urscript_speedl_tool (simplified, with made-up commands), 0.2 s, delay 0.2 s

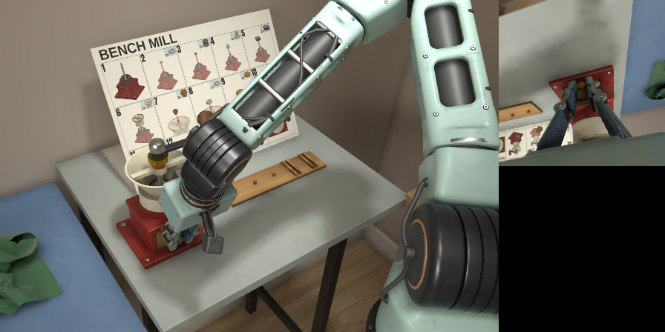R -91 631 598, -24 91 34, -82 0 -58, 19. Base. Camera 679, 3 62 79, 100 -5 0

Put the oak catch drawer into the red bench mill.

speedl(in_tool([0.004, -0.001, -0.012, 0.00, 0.01, 0.00]), a=5)
rq_move(193)
set_base([0.000, 0.000, 0.00])
